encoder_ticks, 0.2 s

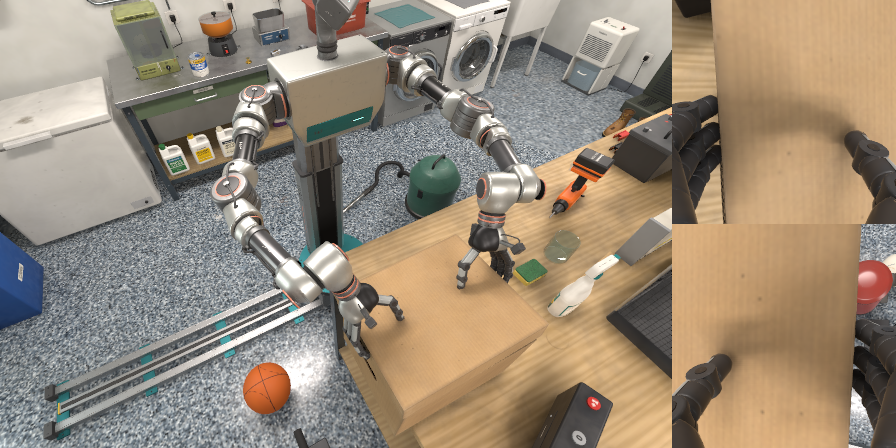R joints 84 33 -75 47 -88 63 -82, 816 -257 1220, 46 33 -83, 12 -94 -31, 97, tips 0 -53 146, 23 61 147, 0 61 146, -23 62 146. L joints 88 7 -78 35 -97 64 -70, 824 33 1231, 44 -28 -85, -16 -96 23, 100, tips 0 60 145, 23 -58 146, 0 -58 146, -23 -58 147. Torso joints 889. Base. Camera 1076 -481 2015, -58 27 -77, 46 89 -3
2999,2424,1191,2587,1050,2767,1117,97,0,-53,146,23,61,147,0,61,146,-23,62,146,3052,2132,1162,2445,940,2776,1253,100,0,60,145,23,-58,146,0,-58,146,-23,-58,147,889,0,0,2048

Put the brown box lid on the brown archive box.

3003,2410,1192,2567,1052,2768,1107,81,0,-48,146,23,54,148,0,53,147,-23,53,147,3052,2118,1168,2414,948,2773,1229,85,0,59,145,23,-50,147,0,-52,148,-23,-52,147,889,0,0,2048
